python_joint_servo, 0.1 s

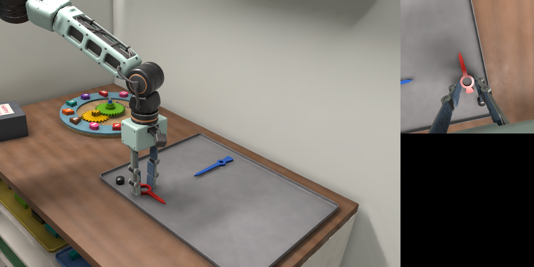R joints 5 69 -58 82 63 64 20, 484 -364 27, 0 0 -100, -100 9 0, 37. Torso joints 320. Base. Camera -152 -973 639, 72 51 -46, 61 -79 8
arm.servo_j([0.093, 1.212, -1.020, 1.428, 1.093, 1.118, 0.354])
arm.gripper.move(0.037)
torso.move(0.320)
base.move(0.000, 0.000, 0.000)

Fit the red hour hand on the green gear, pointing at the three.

arm.servo_j([0.081, 1.194, -1.028, 1.438, 1.082, 1.126, 0.361])
arm.gripper.move(0.000)
